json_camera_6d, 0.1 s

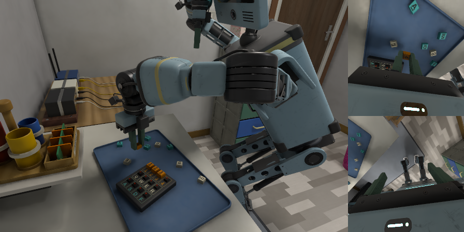R 96 -302 850, -2 88 48, 14 -47 87, 110. L -118 90 667, -2 88 47, 70 -32 64, 18. Base. Camera 467, 2 -88 -48
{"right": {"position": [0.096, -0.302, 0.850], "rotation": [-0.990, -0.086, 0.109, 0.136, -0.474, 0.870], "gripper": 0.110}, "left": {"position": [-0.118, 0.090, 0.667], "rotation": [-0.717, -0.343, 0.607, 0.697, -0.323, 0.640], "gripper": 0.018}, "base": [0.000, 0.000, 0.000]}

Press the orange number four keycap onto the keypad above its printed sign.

{"right": {"position": [0.096, -0.302, 0.850], "rotation": [-0.990, -0.086, 0.108, 0.137, -0.474, 0.870], "gripper": 0.110}, "left": {"position": [-0.080, 0.110, 0.630], "rotation": [-0.718, -0.339, 0.609, 0.696, -0.324, 0.640], "gripper": 0.009}, "base": [0.000, 0.000, 0.000]}
